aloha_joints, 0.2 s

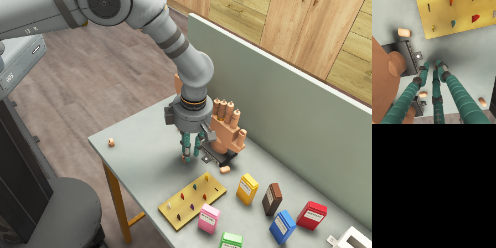R joints 45 -59 66 77 -11 43 -165, 604 -4 31, 1 0 -100, -21 -98 0, 26. Torso joints 830. Base. Camera 625 -529 682, -5 70 -71, 99 11 4
[0.789, -1.031, 1.158, 1.338, -0.194, 0.745, -2.878, 0.20, 0.830, 0.000, 0.000, 0.000]

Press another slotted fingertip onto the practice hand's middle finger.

[0.782, -1.023, 1.181, 1.329, -0.193, 0.735, -2.874, 0.23, 0.830, 0.000, 0.000, 0.000]
